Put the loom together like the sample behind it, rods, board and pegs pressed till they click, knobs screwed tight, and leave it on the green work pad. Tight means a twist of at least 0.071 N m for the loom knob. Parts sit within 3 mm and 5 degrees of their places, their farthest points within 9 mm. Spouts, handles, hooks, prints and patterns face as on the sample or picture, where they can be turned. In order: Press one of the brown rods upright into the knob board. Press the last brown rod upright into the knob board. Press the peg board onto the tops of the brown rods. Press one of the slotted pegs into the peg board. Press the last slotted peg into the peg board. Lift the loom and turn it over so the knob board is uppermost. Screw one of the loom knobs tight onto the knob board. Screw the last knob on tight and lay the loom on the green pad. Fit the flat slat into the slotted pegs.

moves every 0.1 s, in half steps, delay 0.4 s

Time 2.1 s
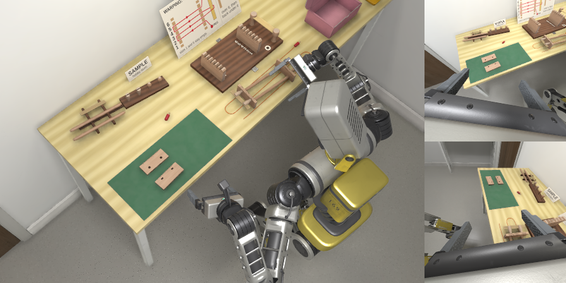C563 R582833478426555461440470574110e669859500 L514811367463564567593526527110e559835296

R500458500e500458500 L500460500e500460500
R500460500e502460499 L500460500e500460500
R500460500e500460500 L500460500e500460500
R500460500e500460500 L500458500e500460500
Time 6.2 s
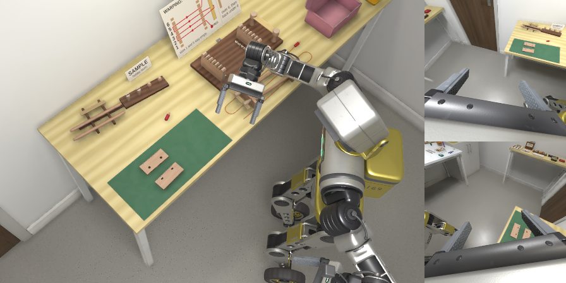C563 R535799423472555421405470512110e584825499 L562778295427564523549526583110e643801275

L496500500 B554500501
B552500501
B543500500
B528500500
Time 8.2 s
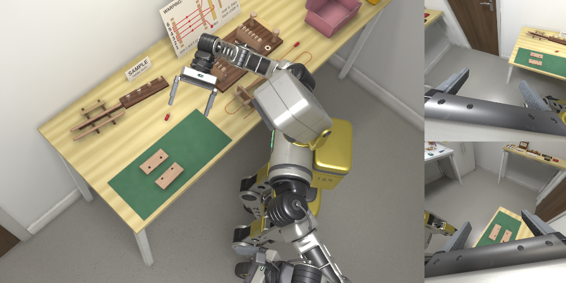C563 R497799429472555421405470512110e546825505 L524777302427564523549526583110e606801281

B511500500
B511500500
B511500500
B511500500
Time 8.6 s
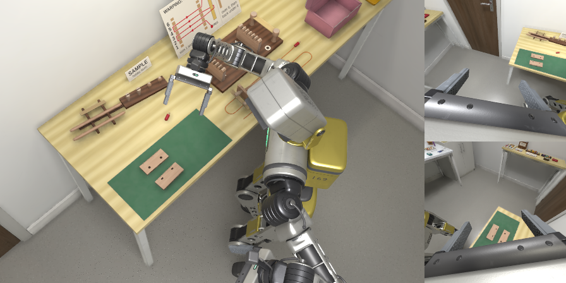C563 R493799430472555421405470512110e542825506 L520777302427564523549526583110e602801282

B510500500
B510500500
B510500500
B510500500
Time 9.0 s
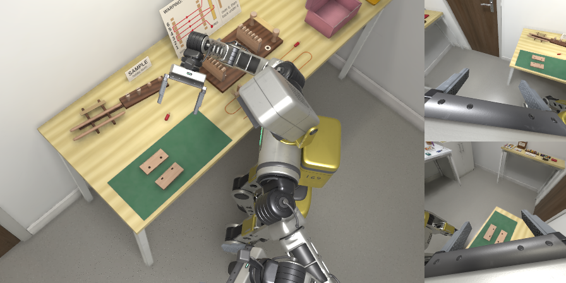C563 R488799431472555421405470512110e537825506 L515777303427564523549526583110e597801283

B510500500
B510500500
B509500500
B508500500
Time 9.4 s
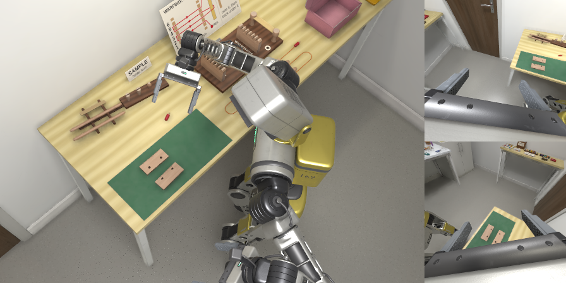C563 R484799431472555421405470512110e533825507 L511778304427564523549526583110e593801283

B507500500
B506500500
B505500500
B505500500
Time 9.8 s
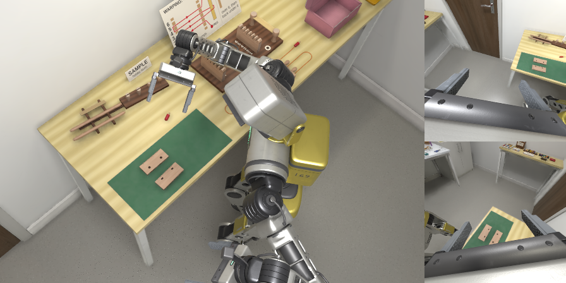C563 R480800432472555421405470512110e528825508 L507778305427564523549526583110e589801284

B504500500
B503500500
hold
B501500500
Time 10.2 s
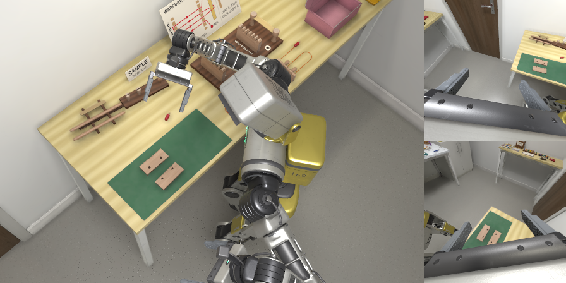C563 R477799432472555421405470512110e526825508 L504778305427564523549526583110e586801284

hold
hold
hold
hold
hold
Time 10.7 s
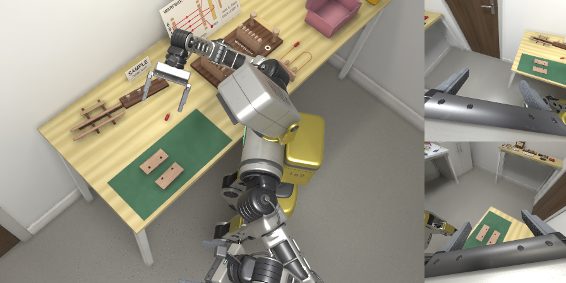C563 R476799433472555421405470512110e524825508 L503777305427564523549526583110e585801285

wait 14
B501500497
B503500489
B505500475
B508500461
R501500502 L499500503 B511499449
L497500503 B514499439
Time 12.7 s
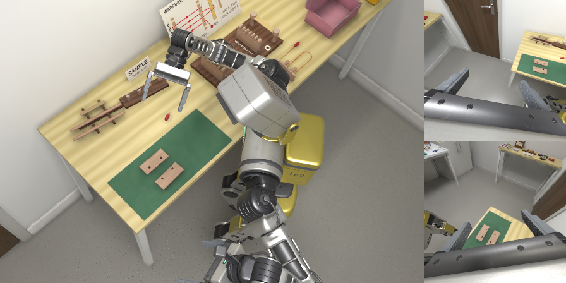C563 R476799433472555421406470513110e525825509 L502777306427564524549526583110e584801285

B515499431
R499500503 L498500501 B516499427
R501500502 B516499425
B516499426
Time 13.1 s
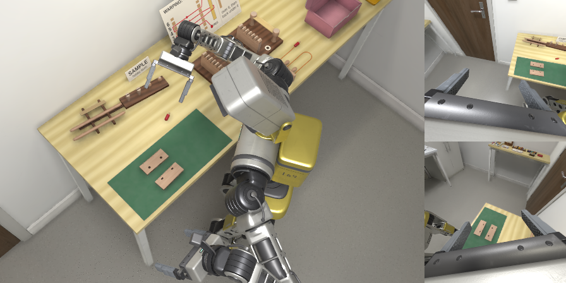C563 R477799445462555425408470525110e533825513 L487778316431564533559526576110e569801284

B515499430
B514499437
B512499446
R499500498 B510500457
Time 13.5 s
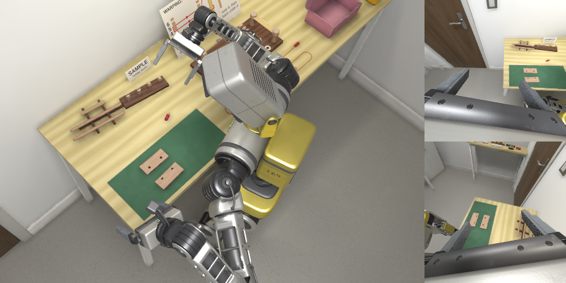C563 R482799467447555435415470544110e551825520 L463778338439564547575526561110e537800289

B507500469
L501500497 B503500483
R499500498 L502500495
hold
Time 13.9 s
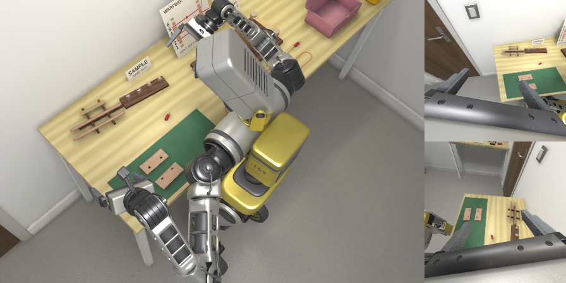C563 R490799483436555446425470559110e569825523 L448778359449564557584526547110e511800298

hold
hold
hold
hold
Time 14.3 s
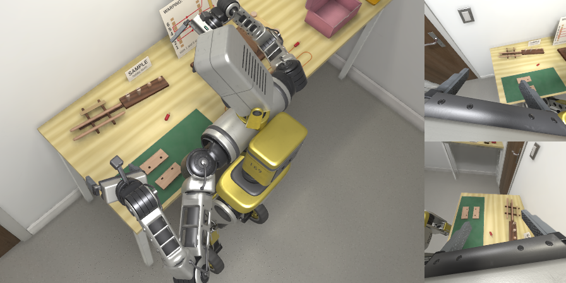C563 R492800486434555449427470562110e574825523 L446777364451564559586526543110e503800302

R497510486 L494512513
R496524472 L490526530
R493536458501500497500 L485538544502496493500
R491544448503502492500 L482548554505492485500
R489556436506502487500 L478562566511484472500
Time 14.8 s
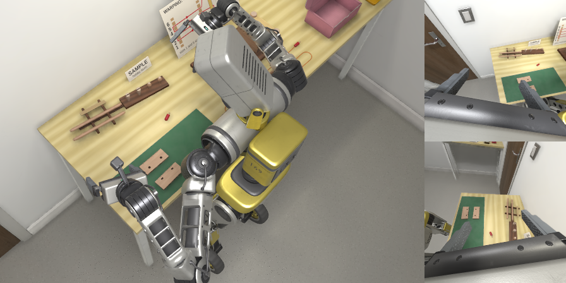C563 R492799486434555449427470562110e574825523 L446778364451564559586526543110e503801302

R489566425506502483465 L473572576514476463460
R489572419509504479500 L472578583513470456460e451454499
R487576415510504477500 L470580586515468454460e428454508
R486576413509504478500 L470580586515466454460e413456518
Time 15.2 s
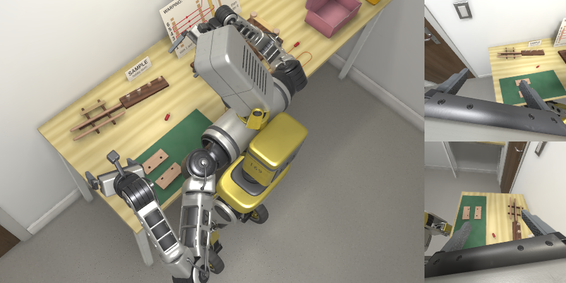C563 R491807477435557450427471562110e573828521 L443785373453566559586520546110e502800302

R488576412509504478500 L471580588513466455464e398466530
R489574414509504479500 L471580588511466455500
R489576414510504477500 L471582588508464454500
R489576414509504478500e440522437 L471580588506462455500
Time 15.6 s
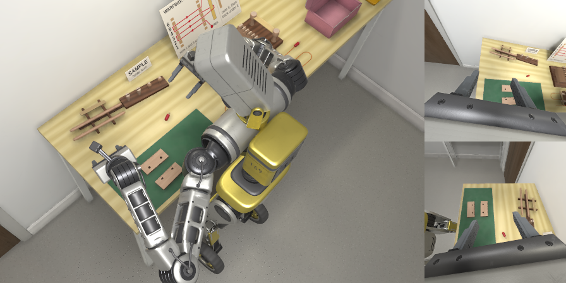C563 R488822460443569455425478562075e564831517 L437801390463573557577490563066e492791303

R489576414509502478500e444522431 L471580588505462456500
R490576416509502478500e448520430 L470580586503460456500
R490574416509504479500e452514428 L469580587501460457500
R490568423509504479500e459510430 L469580587499460458500
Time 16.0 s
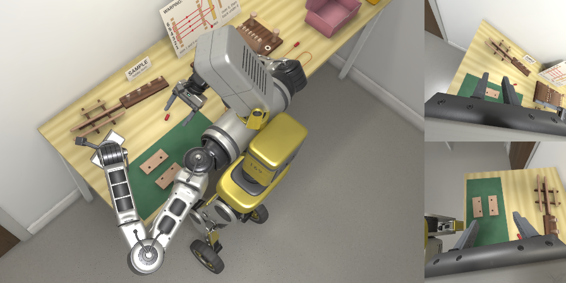C563 R486838442454580462424486563075e550835507 L431819408475579555550462578030e469785311

R493562430508504482500 L471580588497458458500
R493556443506502487500 L471580588495458459500
R495546457503500490500 L469578587496458461500
R497536475 L471576582495460463500
